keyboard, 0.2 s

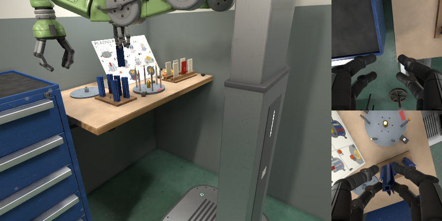R -221 122 1123, -1 100 0, 46 0 -89, 26, tips 18 -21 146, 18 21 147, -18 14 148, -18 -15 148. L -387 143 761, 0 100 0, 75 0 66, 37, tips 18 27 147, 18 -26 146, -18 -26 146, -18 26 146. Base. Camera 1179, -2 40 92, 100 4 0

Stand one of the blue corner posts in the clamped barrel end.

R> d18 w36 q21 x1 L> x1
